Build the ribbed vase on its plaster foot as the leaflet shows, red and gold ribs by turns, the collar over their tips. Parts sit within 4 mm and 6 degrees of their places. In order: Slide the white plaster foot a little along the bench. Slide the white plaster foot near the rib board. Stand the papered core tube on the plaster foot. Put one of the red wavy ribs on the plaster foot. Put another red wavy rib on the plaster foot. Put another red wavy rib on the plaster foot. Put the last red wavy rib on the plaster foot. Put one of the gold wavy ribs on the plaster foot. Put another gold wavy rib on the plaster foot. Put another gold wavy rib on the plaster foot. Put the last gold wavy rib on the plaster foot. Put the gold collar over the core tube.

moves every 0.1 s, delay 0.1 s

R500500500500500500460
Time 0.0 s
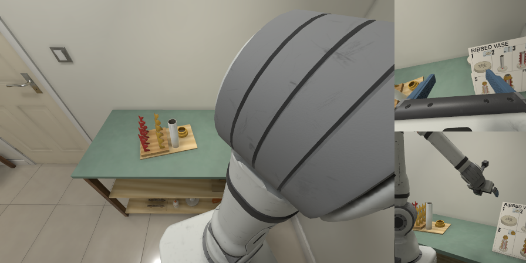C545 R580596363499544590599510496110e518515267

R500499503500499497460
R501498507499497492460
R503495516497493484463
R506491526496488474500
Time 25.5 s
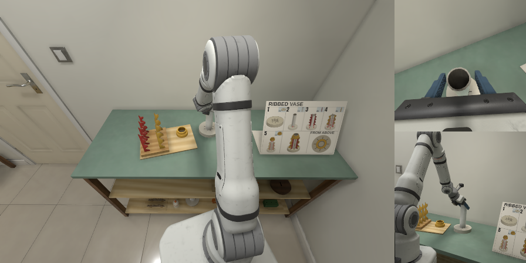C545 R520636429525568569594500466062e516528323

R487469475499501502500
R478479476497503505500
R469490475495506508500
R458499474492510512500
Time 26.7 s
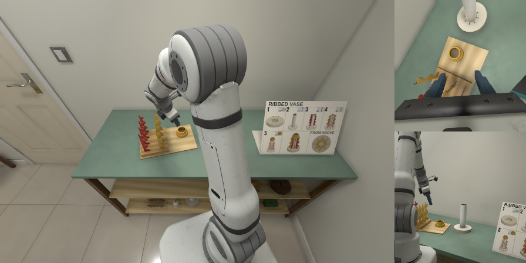C545 R465631391511595530561518422062e501524308

R441506466486518511500
R443506468487518509500
R447505470487517507500
R456505475489514506500
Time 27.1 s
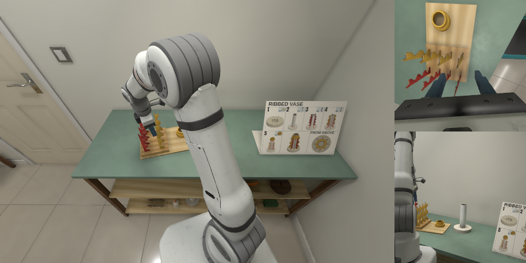C545 R441633378505599511537508407062e492528310

R466503480491511505500
R477502487494508503500
R486502492496505502500
R493501496
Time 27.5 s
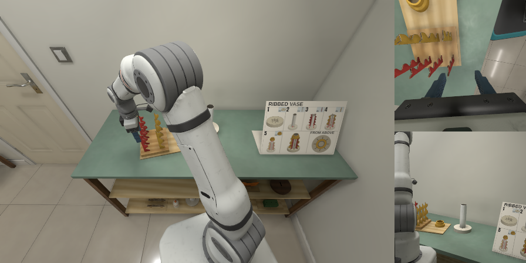C545 R430635371501600501525501403062e487530311

hold
hold
hold
R501500508499500500462
R501501515
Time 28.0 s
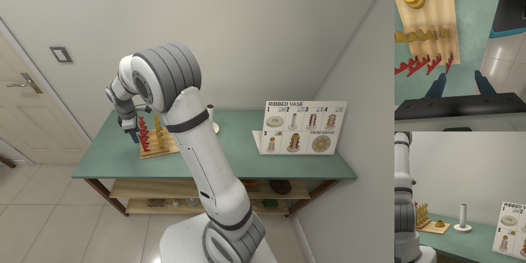C545 R430635371500600500525500403062e487531312

R502505521
R501509521
R501516514
R500524507
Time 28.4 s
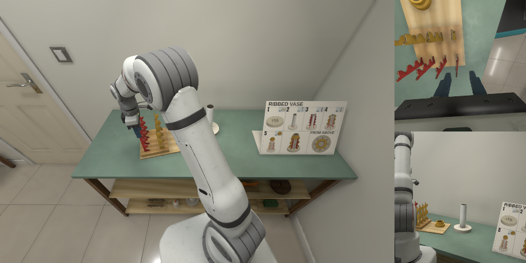C545 R430637379500600499525499403030e485535318

R500528502
R500527500
R501522499
R500515499
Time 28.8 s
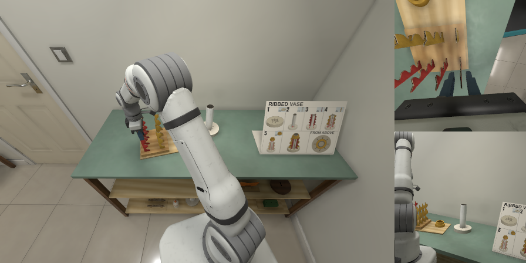C545 R430648380500600499525499403024e482538321

R500507499
hold
hold
hold
hold
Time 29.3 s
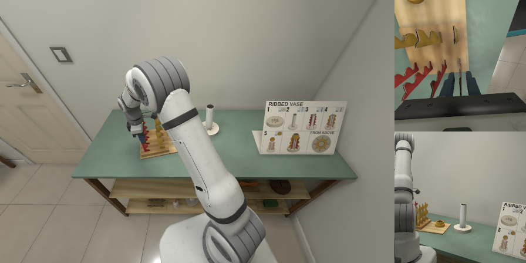C545 R430651380500600500525500403024e482539322

R500500500500500500476
hold
hold
hold
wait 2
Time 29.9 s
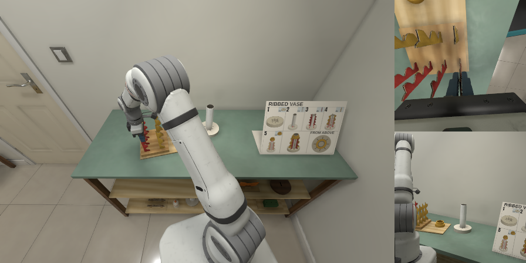C545 R430651380500600500525500403003e482539322

hold
hold
R500491500
R501482500
R503473499
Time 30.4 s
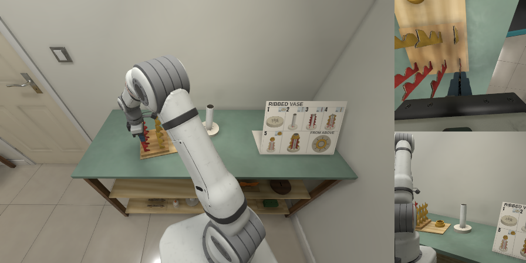C545 R430649380500600499525499403003e483538320

R507473496
R517480489
R530491483500499500500
R540497480
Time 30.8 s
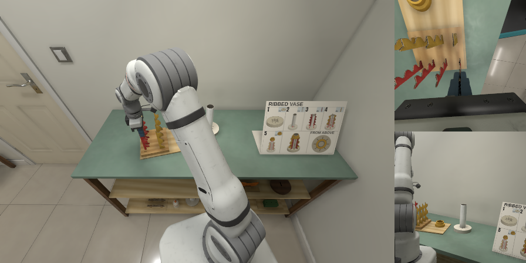C545 R435640377500600500525500403003e489531315

R545499481500499499500
R550499492500498499500
R555500506
R559500520500498500500
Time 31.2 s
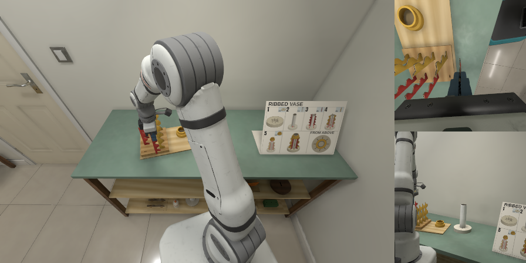C545 R455639372500600500527500404003e500525310

R560500527
R561499529500499499500
R561500529500498499500
R561500530
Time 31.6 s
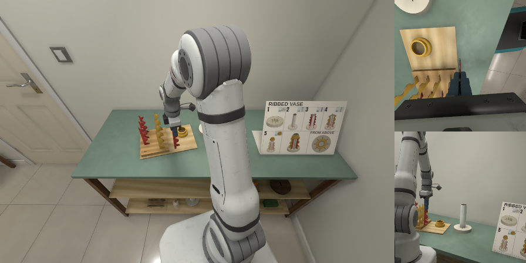C545 R480639382499600499529500404003e510524313

R561500530501498499500
R561499531
R561499530500498499500
R562499531500498499500
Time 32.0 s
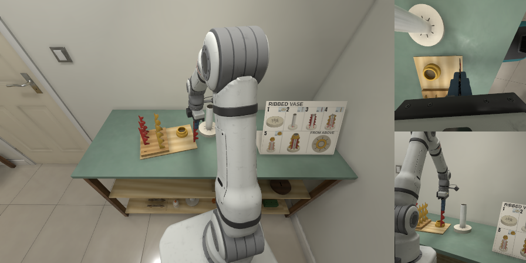C545 R505639395499600500532500405003e519526320

R561500531
R559499532500498499500
R556499536
R547500544501498499500
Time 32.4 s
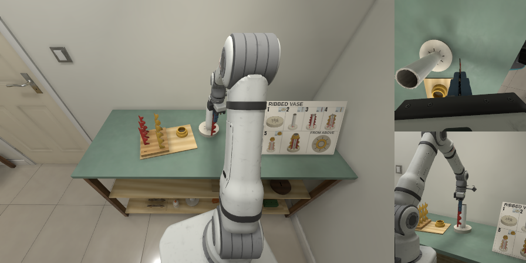C545 R530639407499600499534499406003e528532329

R536500550
R520499552500499499500
R508499549500499500500
R498500538501499500500
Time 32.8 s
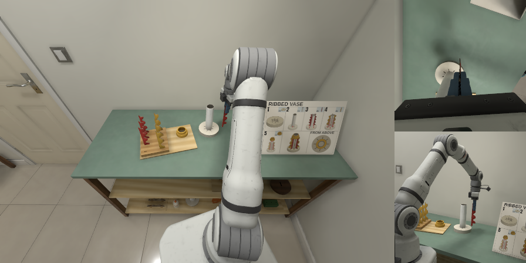C545 R543639427500600499536499407003e533545344

R492500524501499500500
R482501508
R474502496
R472506490
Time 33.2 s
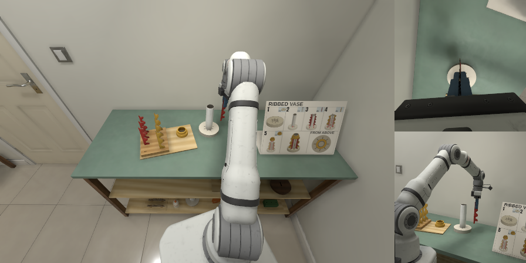C545 R538640436500600500537500407003e530548347

R475508489
R484511493
R493511497
R499507499
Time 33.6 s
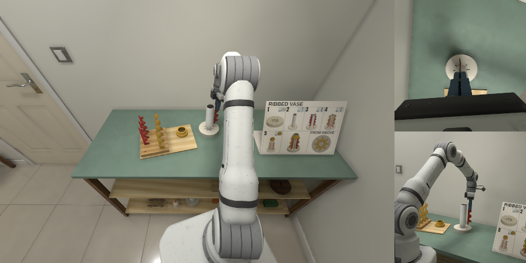C545 R530643432500600500537500407003e527547346

R500503500
hold
hold
R499503499
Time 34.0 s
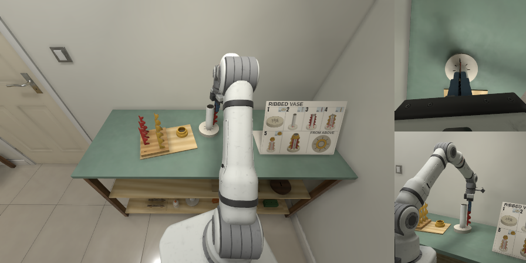C545 R529644432500600500537500407003e527547346

R498507498
R498510498
R499510499
hold
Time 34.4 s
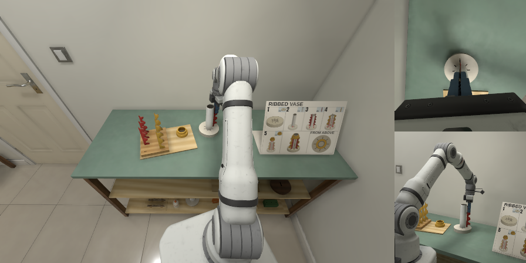C545 R529648431500600500537500407003e527548347

hold
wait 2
R500500500
R500503500
R500507500
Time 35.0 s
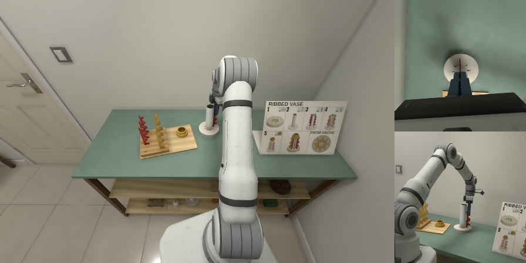C545 R529649432500600500537500407003e527548347

R500510500
R500510500
R500507500
hold
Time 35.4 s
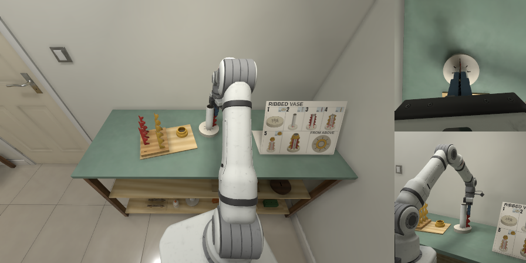C545 R529652431500600500537500407003e527549349

hold
hold
R500500500500500500510
hold
hold
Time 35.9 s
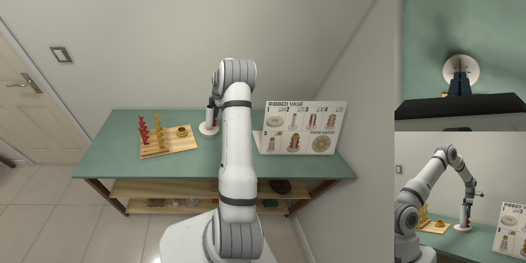C545 R529653432500600500537500407007e527549349

hold
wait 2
R500492500
R500483499
R500469499
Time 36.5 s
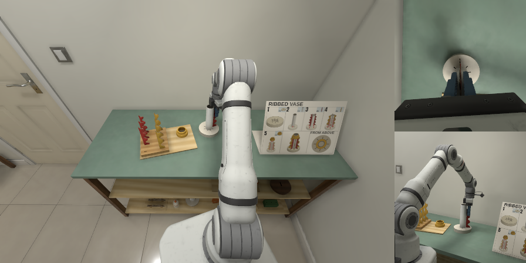C545 R529651432500600500537500407013e527548347

R500460499
R499456499
R496460497
R488470494500501500500
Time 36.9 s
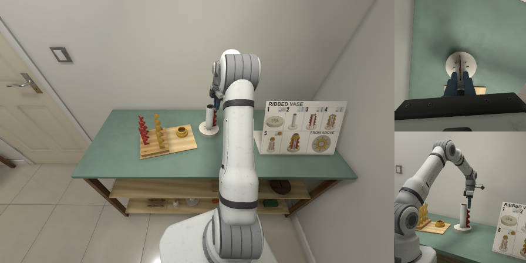C545 R528635431500600500537500407013e526543342

R478482489
R463493482500501500500
R451500476500502500500
R443504473
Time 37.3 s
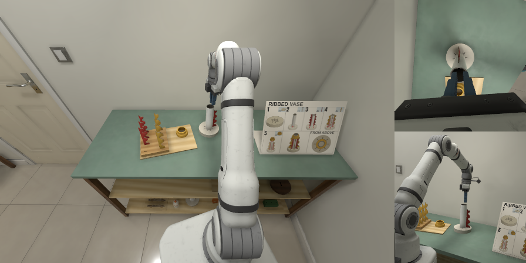C545 R517628426500600500536500407013e520537336

R441505472499502500500
R441505471499502500500
R441504471500502501500
R442504471500502501500
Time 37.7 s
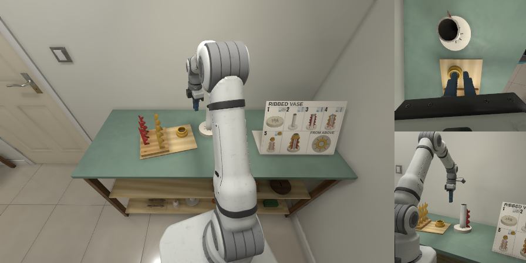C545 R492630414501600500533500406013e510533329

R442504472500502501500
R441504472499502500500
R441504471499502500500
R441504472500502501500
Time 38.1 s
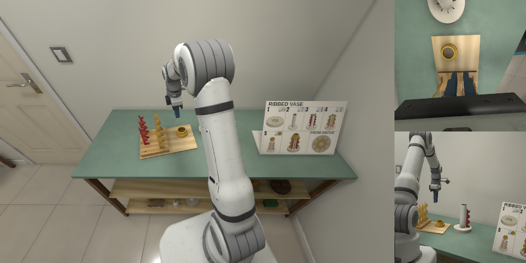C545 R468632402501600500530500405013e500532324

R441505472500502501500
R442504472500502501500
R444504473500502501500
R452503477500502501500
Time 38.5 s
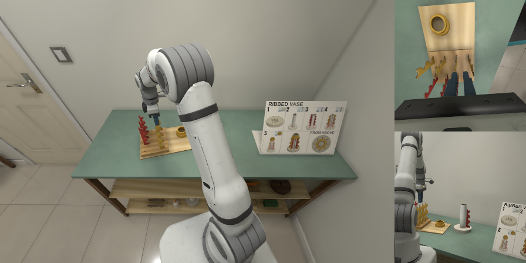C545 R443634390500600500527500404013e490534320

R461503481
R473502487499501500500
R484501492
R493500497
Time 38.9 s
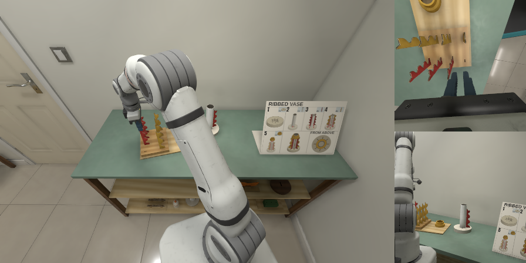C545 R429635383501600500525500403013e484536319

hold
hold
hold
R500500506500500500511
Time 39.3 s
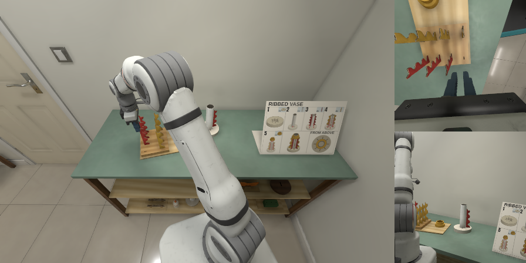C545 R427635383500600500525500403013e484536319

R500500514
R500503520
R500507522
R500516515
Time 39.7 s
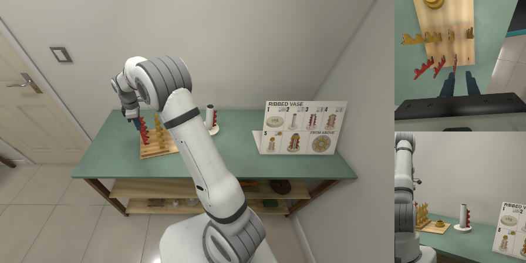C545 R427637390501600500525499403024e482540324

R499524507
R499528501
R500527500
R500521500
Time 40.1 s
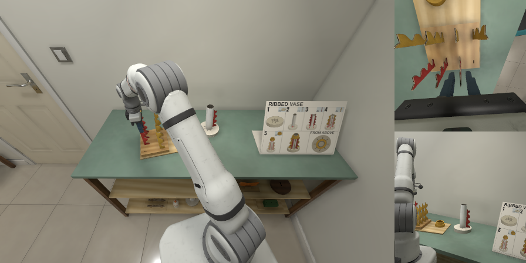C545 R427647392501600500525499403024e480544328

R500514500
R500507500
hold
hold
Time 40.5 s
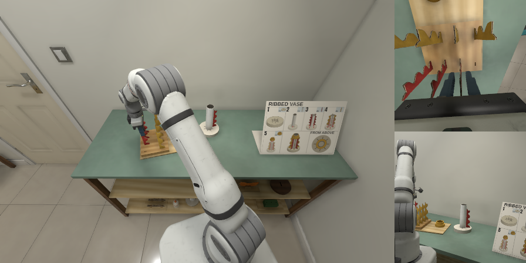C545 R427651392501600500525500403024e479546329

hold
hold
R500500499500500501477
hold
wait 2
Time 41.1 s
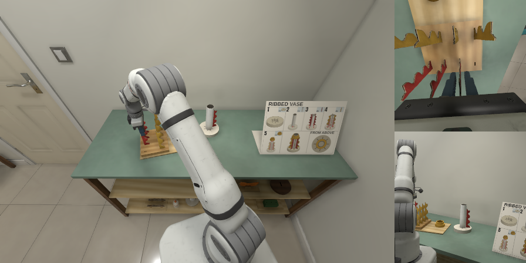C545 R427651392500600500525500403009e479546329

hold
hold
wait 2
R500492500
R501483500
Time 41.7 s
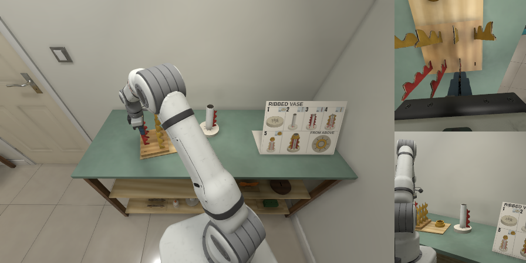C545 R427650392500600500525500403003e479545328

R502475498
R504473495500502500500
R510480486500506499500
R518489476500510499500
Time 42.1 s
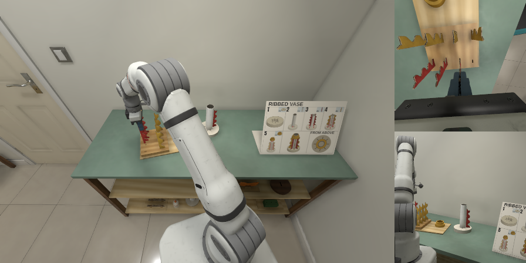C545 R429641389500600500521500402003e483540324

R526496465500515500500
R533499459500518500500
R538501462499519500500
R541501472499518500500
